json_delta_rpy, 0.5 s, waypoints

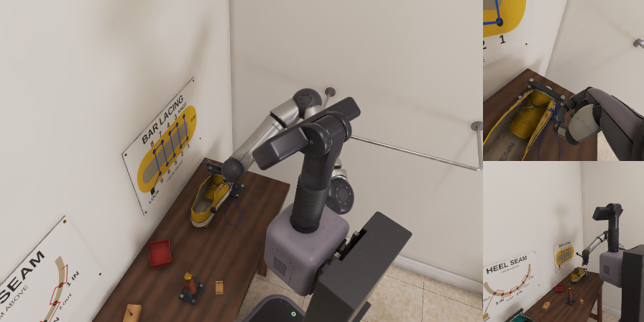R 435 -95 158, 32 23 -92, 26 -95 -15, 0, tips 15 34 91, 16 41 91, 5 38 53, -8 36 47. Base. Camera -161 426 1098, 48 -49 -73, -71 -71 0

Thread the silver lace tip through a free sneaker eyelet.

{"arm": {"position": {"x": 0.8, "y": -13.5, "z": 81.1}, "rotation": {"roll": -1.6, "pitch": 8.8, "yaw": -0.1}, "thumb": {"thumb_x": 2.6, "thumb_y": 15.2, "thumb_z": -9.6}, "index": {"index_x": 3.2, "index_y": -13.4, "index_z": -10.7}, "middle": {"middle_x": 0.0, "middle_y": 0.0, "middle_z": -0.1}, "ring": {"ring_x": 0.0, "ring_y": 0.0, "ring_z": -0.1}}, "base": {"forward": -0.2, "left": -0.1, "turn_left": 0.0}}
